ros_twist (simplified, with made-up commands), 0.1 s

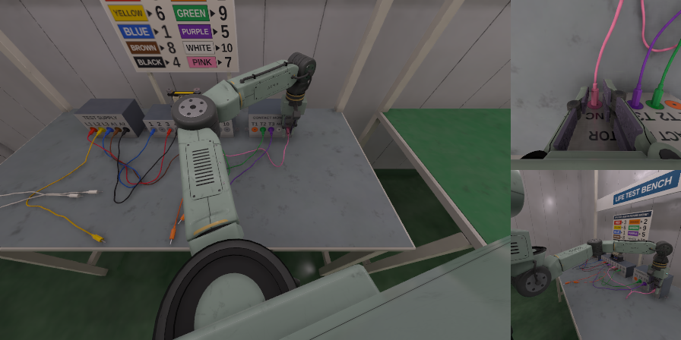R 730 -332 62, 2 0 -100, 30 95 0, 23. Base. Head -18 52. Camera 227 -23 524, 59 -19 -79, -31 -95 0

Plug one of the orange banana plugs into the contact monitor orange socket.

twist: {linear: {x: -0.051, y: 0.018, z: 0.070}, angular: {x: 0.01, y: 0.04, z: 0.05}}
gripper: {position: 0.023}
cmd_vel: {linear: {x: 0.000, y: 0.000}, angular: {z: 0.00}}
head: {pan: 0.00, tilt: 0.00}
